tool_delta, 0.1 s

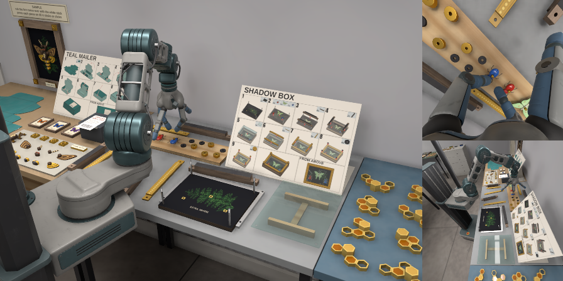R -180 762 1500, 0 100 0, -88 0 48, 16, tips 0 -17 157, 125 0 138, 0 17 157, -124 0 138. Base. Camera 846, -2 48 88, 100 4 0

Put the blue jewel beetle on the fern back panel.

R500500504500500500501t500500500i499500500m500500500r500500500 B500500500
